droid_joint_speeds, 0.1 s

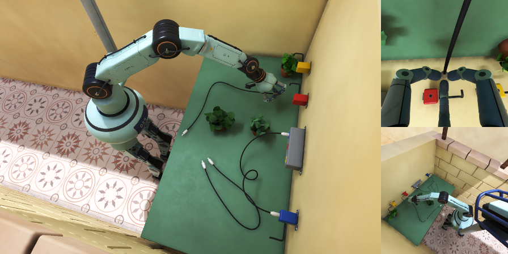R joints -20 54 70 -34 16 -11, 740 232 117, 61 8 -79, 37 85 37, 12, tips 0 -15 131, 12 8 132, -12 6 132. Torso joints 314. Base. Camera 654 -472 1043, -26 42 -87, 95 28 -15

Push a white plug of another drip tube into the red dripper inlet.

[0.08, -0.06, 0.02, -0.11, -0.07, 0.14, 1.00, 0.000, 0.020, 0.000, -0.028, -0.019, -0.014, 0.030, -0.020, -0.010, 0.000, 0.000, 0.000, 0.00]
